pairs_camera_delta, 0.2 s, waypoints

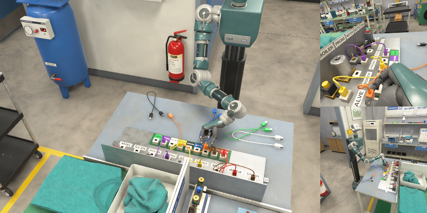R 221 183 1441, -21 98 1, -93 -20 29, 5, tips 16 33 124, 16 61 125, 7 45 63, -10 43 56, -22 42 51. Base. Camera 2003, -5 -73 -68

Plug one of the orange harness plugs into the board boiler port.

position x=+1 y=+5 z=+7 rotation rx=+0.4 ry=-1.7 rz=+0.0 grip=-5 thumb thumb_x=+1 thumb_y=+13 thumb_z=-4 index index_x=+2 index_y=-12 index_z=-4 middle middle_x=+0 middle_y=+0 middle_z=+0 ring ring_x=+0 ring_y=+0 ring_z=-1 little little_x=+1 little_y=-1 little_z=+1 | base forward=+0 left=+1 turn_left=+0.0
